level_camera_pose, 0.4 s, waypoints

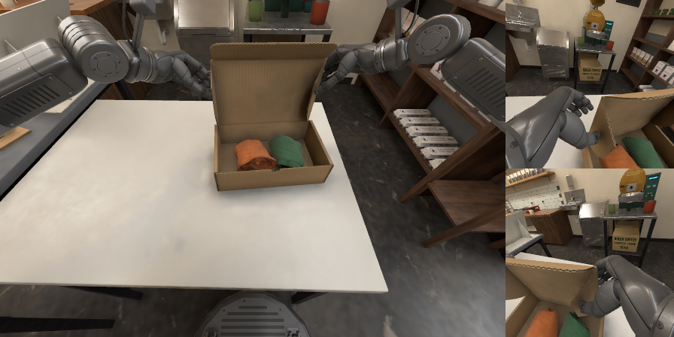R 159 243 474, -71 71 -1, -4 -3 100, 45, tips 13 15 124, 21 75 125, 4 74 126, -12 76 122, -27 78 109. L -109 244 452, 70 71 10, 12 3 -99, 43, tips 12 -17 124, 21 -75 126, 4 -75 125, -13 -75 122, -28 -77 109. Base. Head 0 43. Camera 424, 0 78 62, 100 0 0
R540561368429571499496497600045t500500500i500500500m500500500r500500500l500500500 L473561363570571510512503401043t500500500i500500500m500500500r500500500l500500500 B500500500 E500500

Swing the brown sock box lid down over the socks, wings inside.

R532561369429571496492497600034t502509499i500495499m500497499r500493500l500492500 L480561365570571508508502400034t503497500i500505500m501503500r500505500l500504500
